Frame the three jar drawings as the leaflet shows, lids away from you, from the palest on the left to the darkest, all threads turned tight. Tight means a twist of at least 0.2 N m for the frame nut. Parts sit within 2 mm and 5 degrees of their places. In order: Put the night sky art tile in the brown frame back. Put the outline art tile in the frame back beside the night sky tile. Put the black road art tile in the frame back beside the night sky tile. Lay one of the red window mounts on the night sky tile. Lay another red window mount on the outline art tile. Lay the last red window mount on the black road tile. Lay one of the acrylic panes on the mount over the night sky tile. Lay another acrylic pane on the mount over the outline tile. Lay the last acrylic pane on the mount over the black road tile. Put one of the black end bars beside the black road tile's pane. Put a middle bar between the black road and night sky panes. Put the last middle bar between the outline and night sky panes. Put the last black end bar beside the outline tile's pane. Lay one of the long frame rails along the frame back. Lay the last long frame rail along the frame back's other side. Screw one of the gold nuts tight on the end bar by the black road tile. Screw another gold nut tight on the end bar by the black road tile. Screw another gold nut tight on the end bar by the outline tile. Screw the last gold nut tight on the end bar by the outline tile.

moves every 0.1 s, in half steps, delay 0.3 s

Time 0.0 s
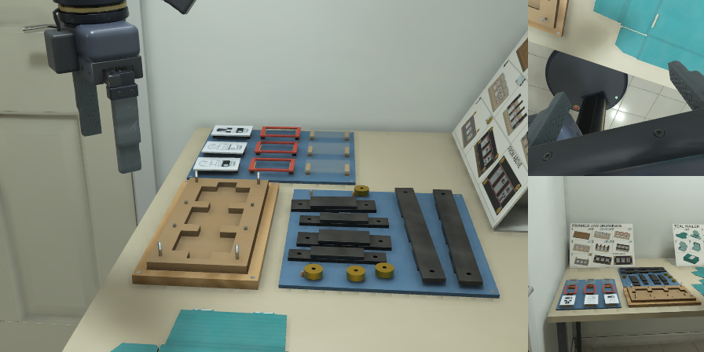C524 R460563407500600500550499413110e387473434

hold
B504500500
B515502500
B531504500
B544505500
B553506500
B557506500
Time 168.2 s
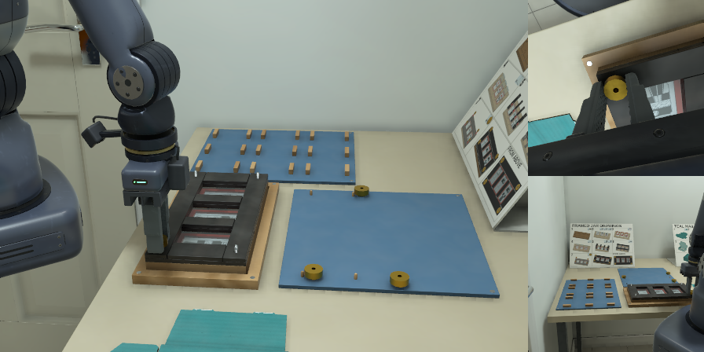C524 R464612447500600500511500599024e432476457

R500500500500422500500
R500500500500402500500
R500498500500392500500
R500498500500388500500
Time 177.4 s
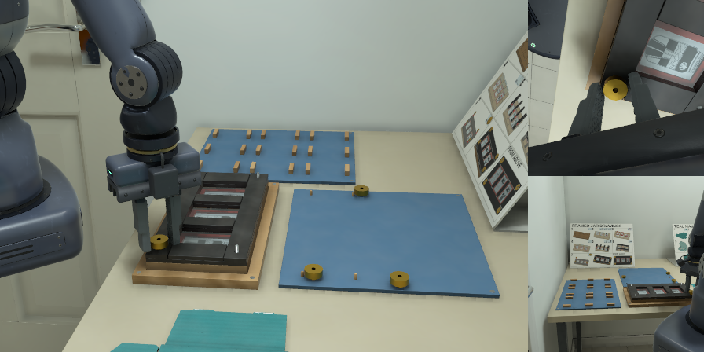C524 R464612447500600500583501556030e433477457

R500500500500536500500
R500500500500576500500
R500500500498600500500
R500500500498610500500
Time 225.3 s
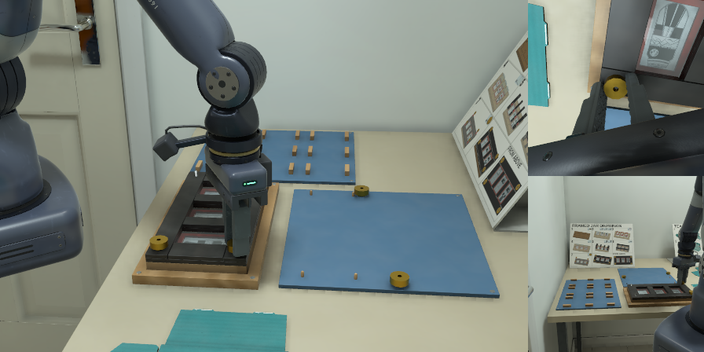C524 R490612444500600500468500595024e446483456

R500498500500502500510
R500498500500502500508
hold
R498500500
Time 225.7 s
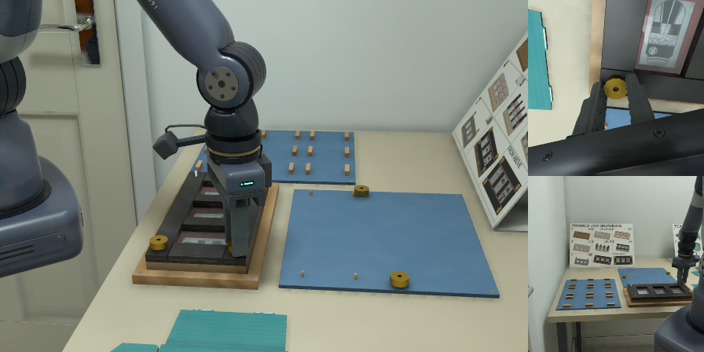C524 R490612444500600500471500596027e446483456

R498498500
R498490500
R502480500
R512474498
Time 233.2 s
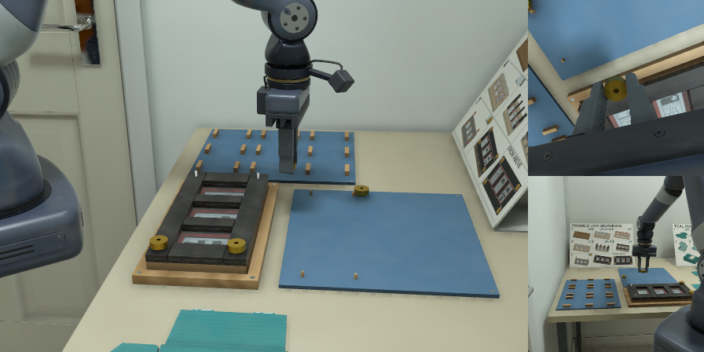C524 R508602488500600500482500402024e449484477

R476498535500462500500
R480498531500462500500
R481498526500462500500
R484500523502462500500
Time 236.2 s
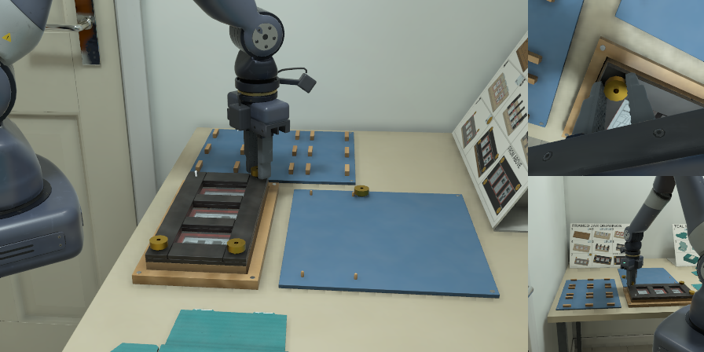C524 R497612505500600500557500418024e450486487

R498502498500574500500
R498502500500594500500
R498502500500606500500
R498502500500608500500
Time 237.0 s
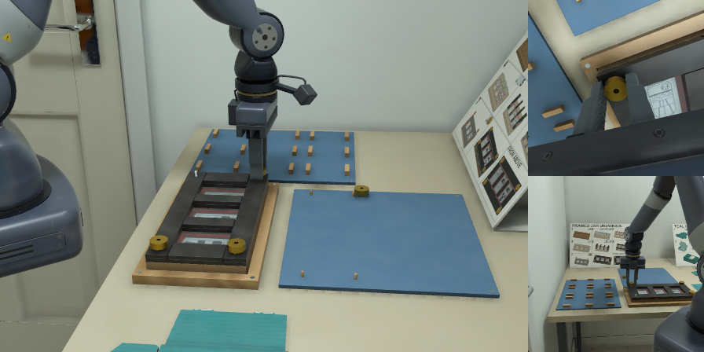C524 R497612505500600500472500404024e449486486

R500502500500608500500
R500502500500608500500
R500502500500608500500
R500502500500608500500
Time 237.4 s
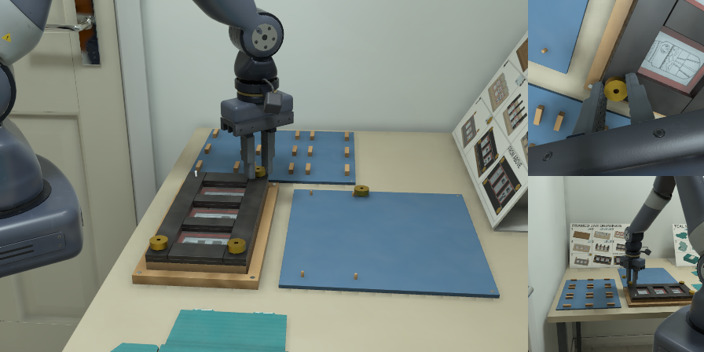C524 R497612505500600500408500462024e449486486

R500502502500606500500
R500502502500602500500
R500502500500584500500
R500502500500562500500
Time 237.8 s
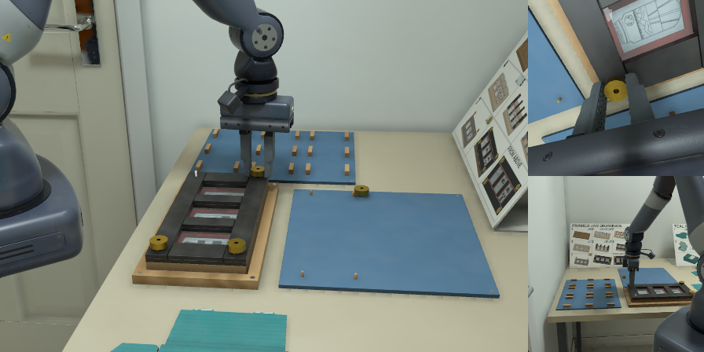C524 R497612505500600500408500539024e450486486

R500500500500536500500
hold
hold
R500502500500476500506
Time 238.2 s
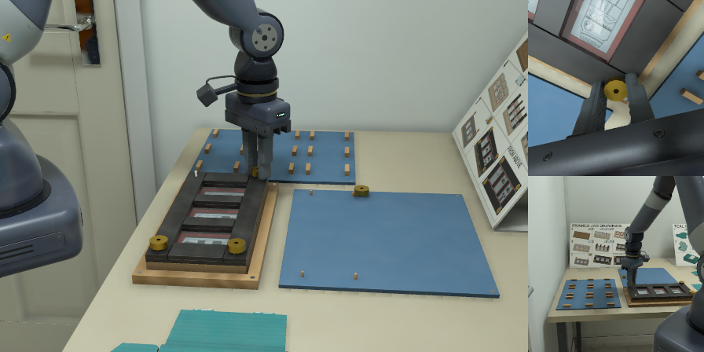C524 R497612505500600500442500582024e450486486

R500502500500450500500
R500500500500422500500
R500498500502400500500
R500498500502392500500
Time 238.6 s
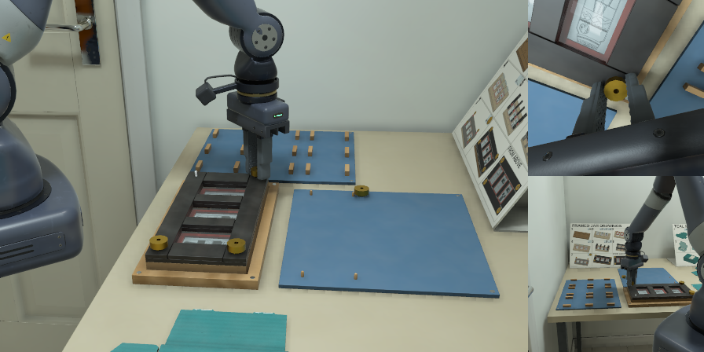C524 R497612505500600500435500576030e450487487

R500498498500388500500
R500498498500390500500
R500500500502388500500
R500500500502388500500
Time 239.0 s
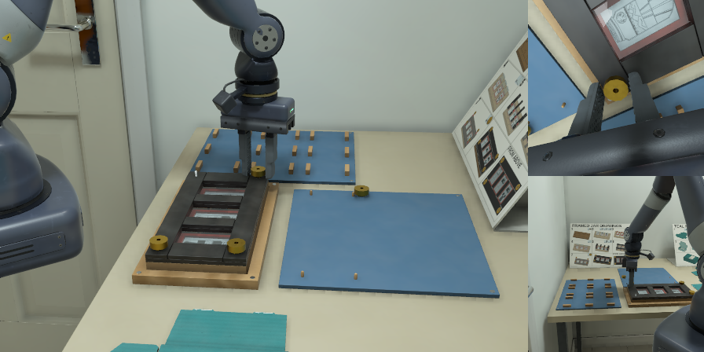C524 R497612505500600500403500522030e450486487

R498500498500388500500
R498498498500388500500
R500498498500390500500
R500500498500388500500
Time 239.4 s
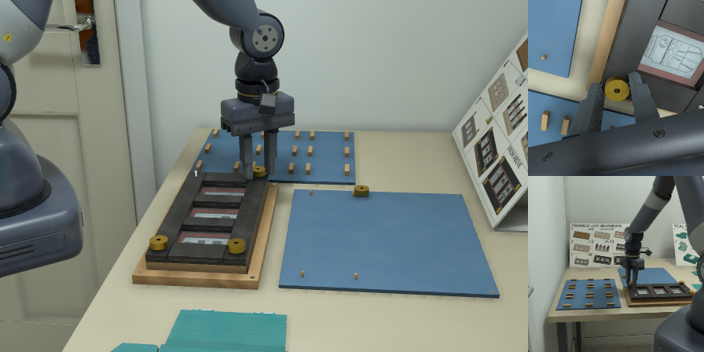C524 R497612505500600500424500435030e450486487

R500500500500388502500
R498500500500388502500
R498498498502390500500
R498498498502388500500
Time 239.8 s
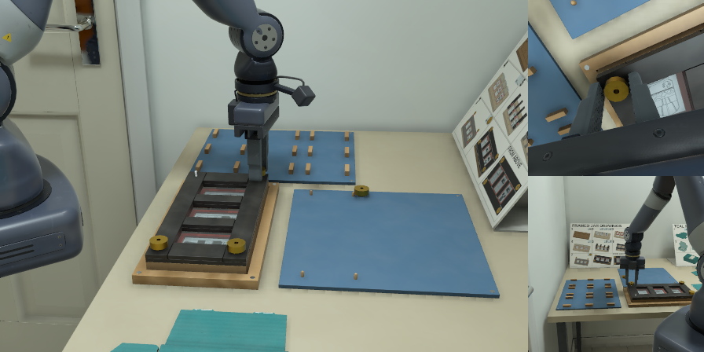C524 R497612505500600500496500400030e450486487

R500498498500388500500
R500500500500390500500
R500500500500388500500
R500500498502390500500
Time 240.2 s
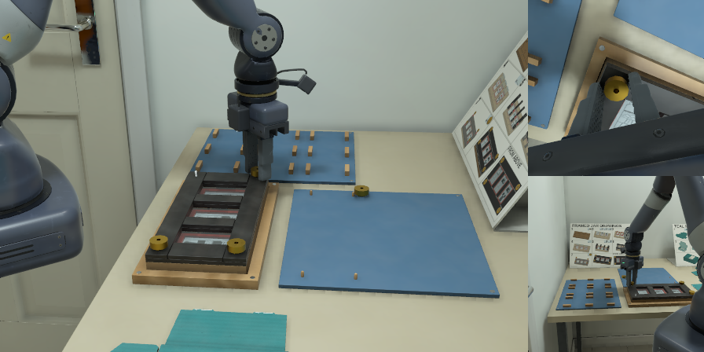C524 R497612505500600500564500423030e450486486

R500498498502388500500
R500498498500390500500
R498500500500390500500
R498500500500388500500
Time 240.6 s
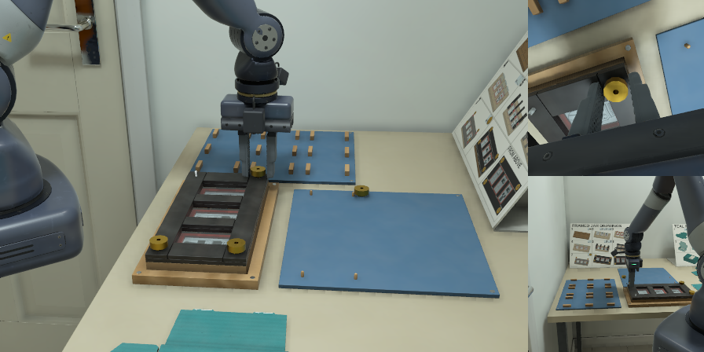C524 R497612505500600500600500506030e450486486

R500498498500390500500
R500498498500390500500
R500500500502392500500
R500500500502412500500
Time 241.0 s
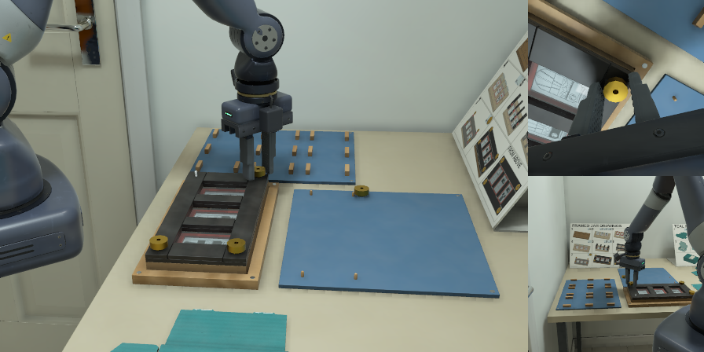C524 R497612505500600500571500570030e450486487

R500500498500440500492
R498498498500490500500
R498498498500538500500
R500498500500576500500
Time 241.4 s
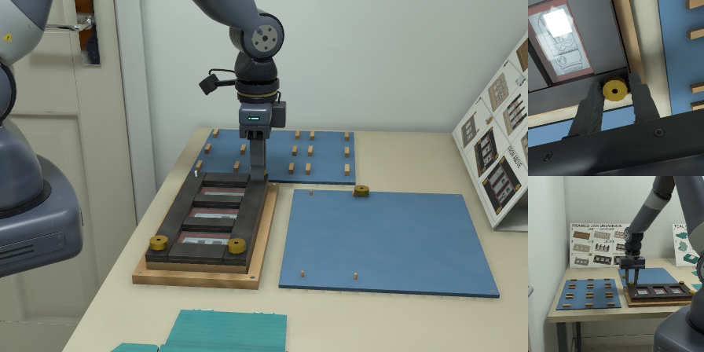C524 R497612505500600500503500600030e450486487

R500498500500600500500
R500498500500608500500
R500498500500610500500
R500498500498610500500
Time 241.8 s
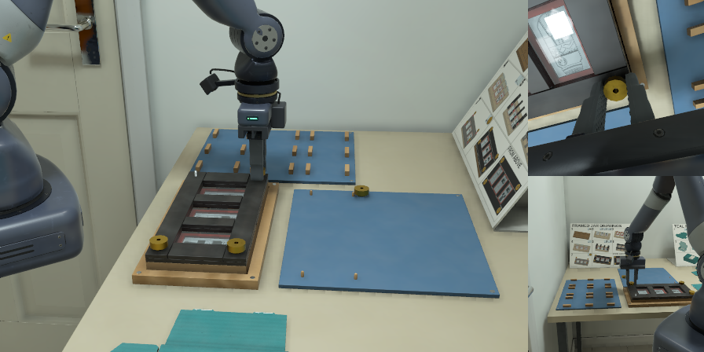C524 R497612505500600500531500595024e450486487

R500498500498612500500
R500498500500614500500
R500498500500612498500
R500498500500610500500
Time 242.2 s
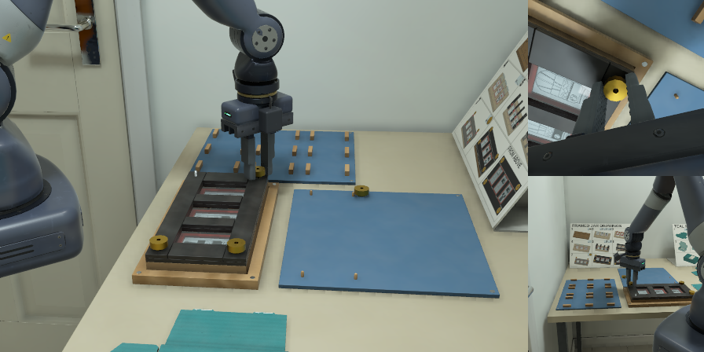C524 R497612505500600500591500542024e450487487

R500498500500610500500
R500498500500610500500
R500498500500610500500
R500498500500612500500
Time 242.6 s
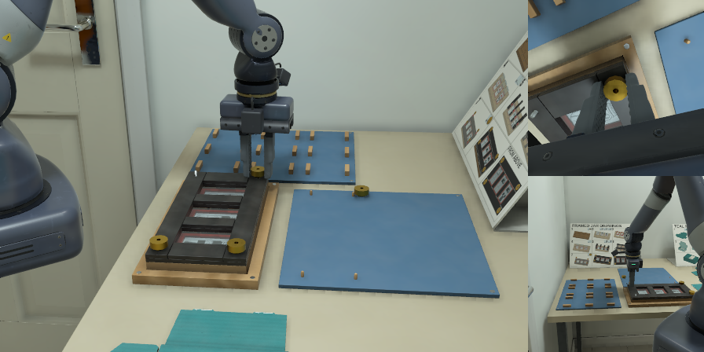C524 R497612505500600500595500470024e450486487

R500498500498612500500
R500498500498610500500
R500498500500612498500
R500498500500610498500
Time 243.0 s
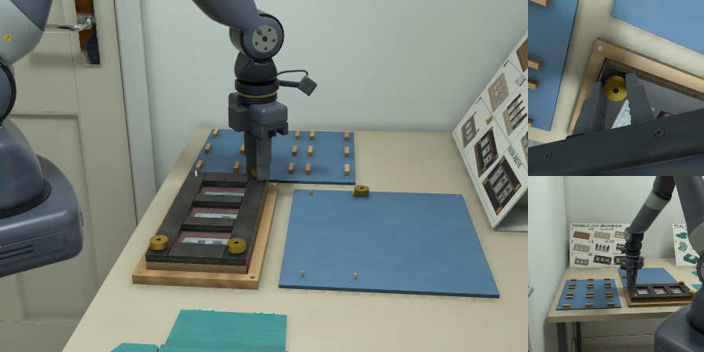C524 R497612505500600500533500406024e450486487

R500498500500612500500
R500498498500610500500
R500498498500612500500
R500498498498612500500
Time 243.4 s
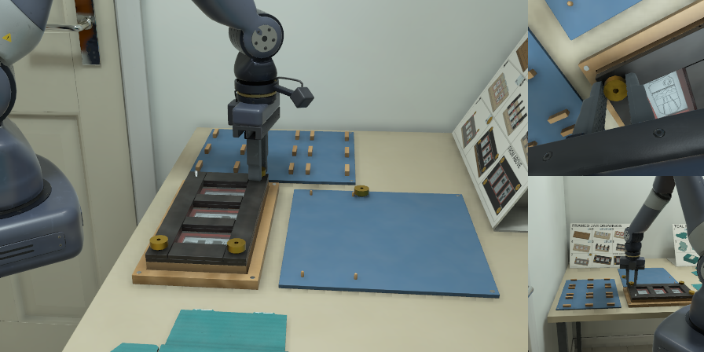C524 R497612505500600500453500412024e450486487

R500498498498612500500
R500498498500610498500
R500498498500610498500
R498498498500612500500
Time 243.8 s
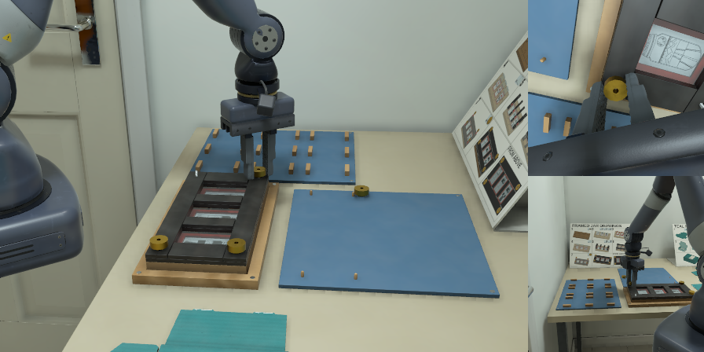C524 R497612505500600500406500466024e450487487

R498498498500608500500
R498498498498590500500
R498498498498564500500
R498498498500534500500
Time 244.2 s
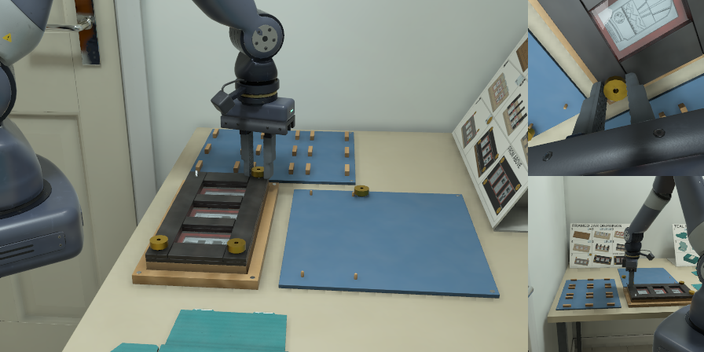C524 R497612505500600500411500545024e450486487

hold
hold
R498498498500476500506
R498498498500450500500
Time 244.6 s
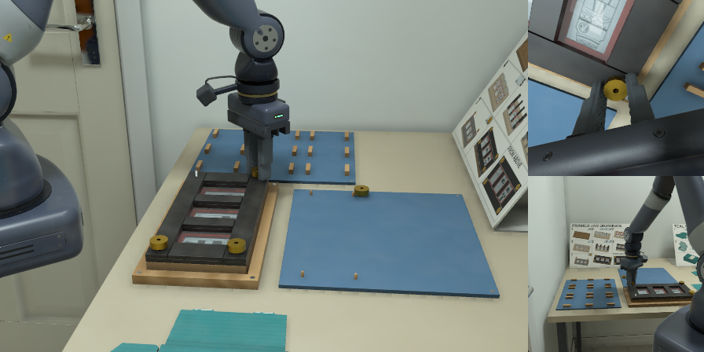C524 R497612505500600500444500583024e450486487

R498498498500422500500
R500498500500400500500
R500498500500392500500
R500500500502390500500
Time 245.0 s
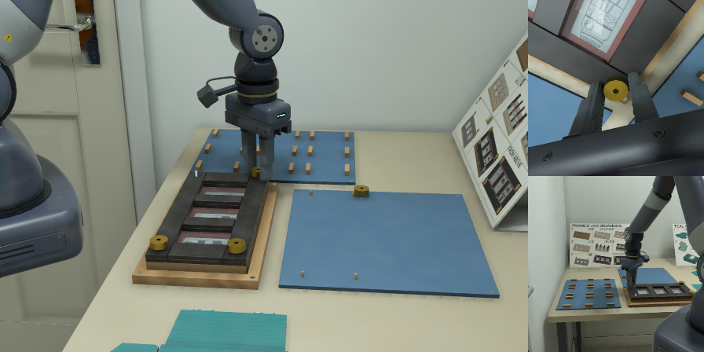C524 R497612505500600500425500567030e450486487

R500500498502388502500
R500500498500388502500
R500498500500390500500
R500498500502390500500
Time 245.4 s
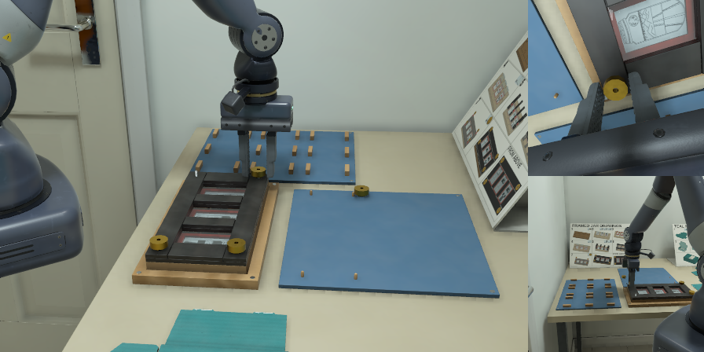C524 R497612505500600500400500503030e450486487

R498498498502388500500
R498500498500388500500
R500500498500390500500
R500500500500390500500
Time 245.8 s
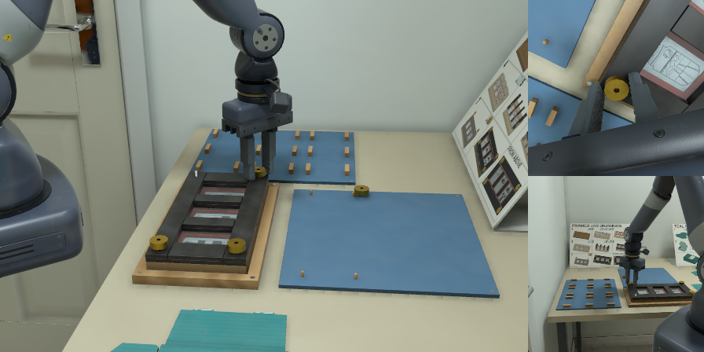C524 R497612505500600500431500428030e450486487

R500498500502390500500
R500498498502388500500
R500498498500388500500
R498500498500388500500
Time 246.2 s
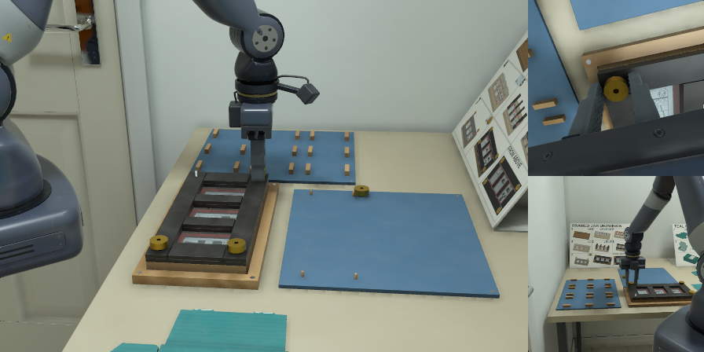C524 R497612505500600500506500400030e450486487

R498500500500390500500
R500498498500388500500
R500498500500388500500
R500498498502388500500
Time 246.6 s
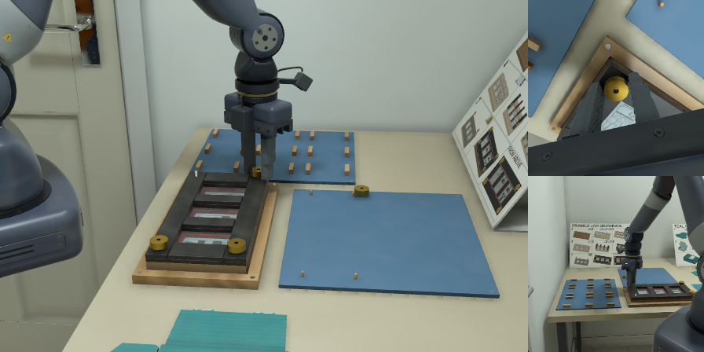C524 R497612505500600500584500446030e450486487

R500500498502388500500
R500500498500390500500
R498500500500388500500
R498498500500388500500
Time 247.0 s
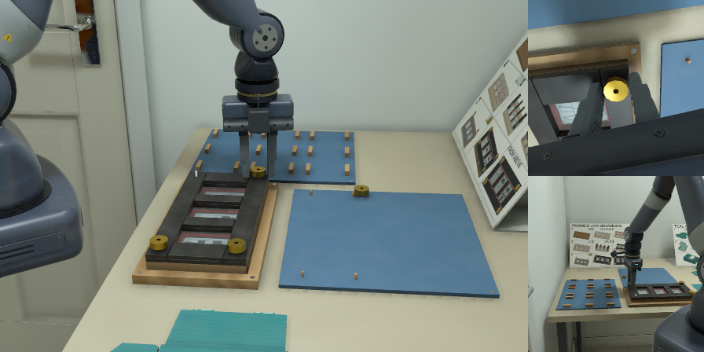C524 R497612505500600500599500516030e450486487

R500498498500388500500
R500498498500392500500
R500500500502412500500
R498500500502440500492
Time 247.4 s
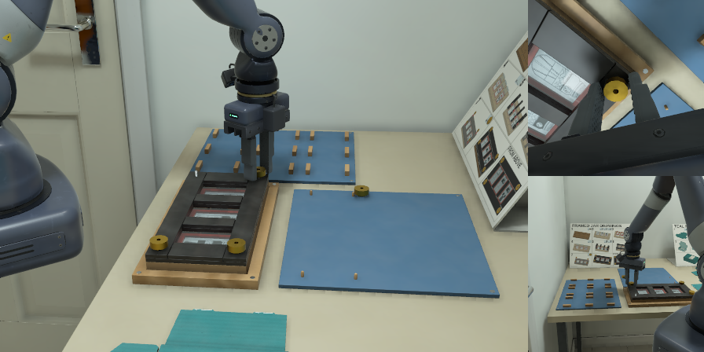C524 R497612505500600500555500583030e450486487

R498500498500490500500
R500498498500536500500
R500498500500576500500
R500498500500600500500
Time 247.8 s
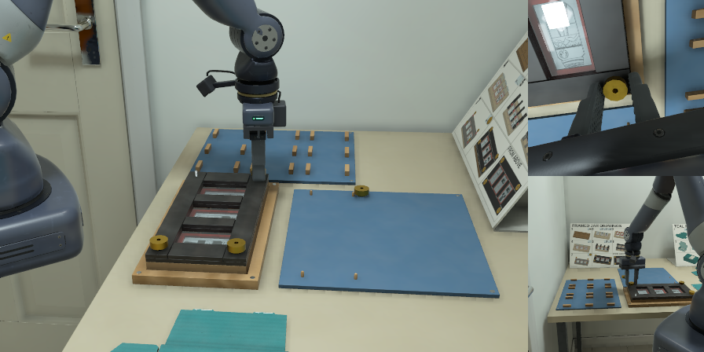C524 R497612505500600500494500600030e450486487

R500498500500610500500
R500498498498612500500
R500498498498612500500
R500498498500610500500
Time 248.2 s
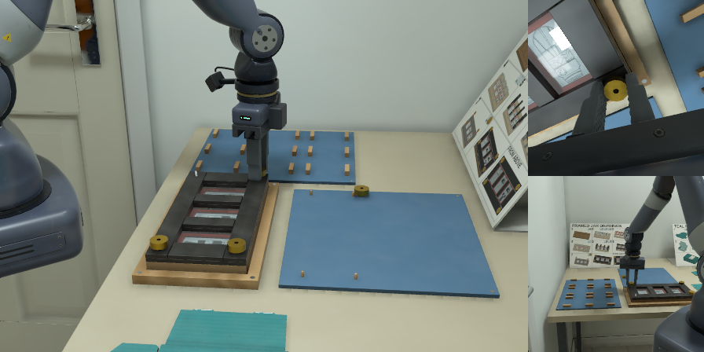C524 R497612505500600500549500587024e450486487

R500498500500610500500
R500498500500612500500
R500498500498612500500
R500498498498612500500
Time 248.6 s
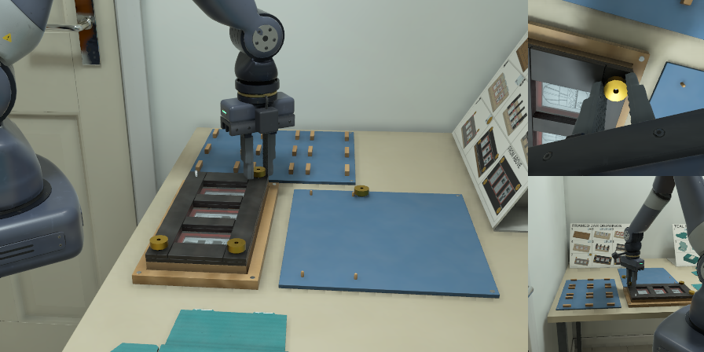C524 R497612505500600500595500532024e450486487

R500498498500612498500
R500498498500612498500
R498498500500612500500
R498498500500612500500
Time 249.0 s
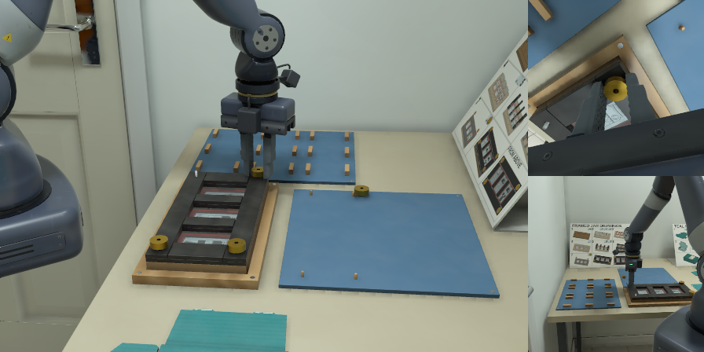C524 R497612505500600500582500443024e450486487

R498498500500612500500
R500498498500610500500
R500498498500610500500
R500498498500614500500
